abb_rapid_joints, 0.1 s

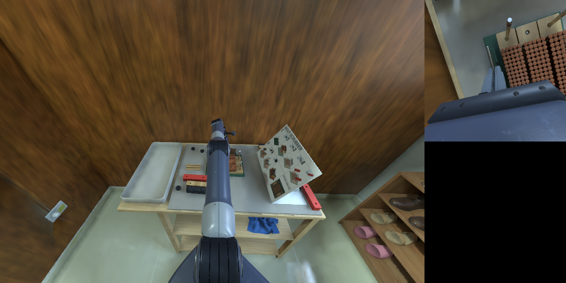R joints 48 83 12 -23 85 -86, 452 -572 885, -30 -25 -92, -64 77 0, 4. Torso joints 527. Base. Camera 1 88 1566, 54 -58 -61, -73 -68 0
MoveAbsJ [48.4,83.2,12.5,-23.0,85.5,-86.2], vmax, fine, tool0;
g_MoveTo 3.7;
Set_torso [526.7];
Set_base [0.0,0.0,0.0];

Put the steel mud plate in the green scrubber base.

MoveAbsJ [48.4,83.7,12.5,-23.0,85.0,-86.1], vmax, fine, tool0;
g_MoveTo 0.3;
Set_base [0.0,0.1,0.0];
